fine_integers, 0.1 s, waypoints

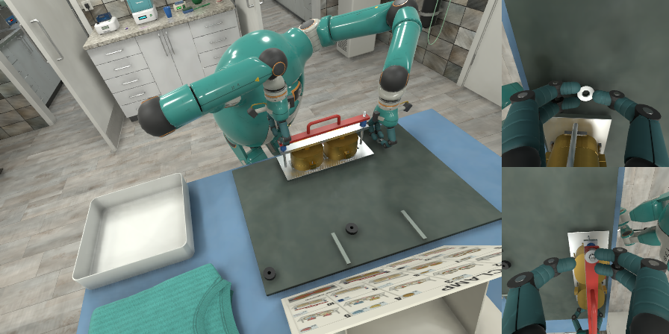R 334 -236 161, -2 0 -100, -88 48 2, 24, tips 0 -21 129, 12 20 131, -12 20 131. L 502 57 23, -2 0 -100, 86 -50 -2, 15, tips 0 18 130, 12 -14 131, -12 -14 131. Base. Camera 801 -671 686, -60 39 -70, 67 72 -18
33365,-23552,16116,15906,-26953,-185,2388,0,-2115,12932,1151,1990,13098,-1152,1976,13104,50194,5750,2275,-27130,-15622,223,1535,0,1812,12998,1152,-1437,13055,-1151,-1428,13071,0,0,0

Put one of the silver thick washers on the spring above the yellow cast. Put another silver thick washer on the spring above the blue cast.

39164,-30708,14879,15904,-26986,-98,2506,0,-2106,12934,1151,1962,13096,-1152,1988,13096,50235,5715,10758,-27128,-15615,218,153,0,818,12491,1151,-563,12628,-1152,-543,12574,-2,-9,-10
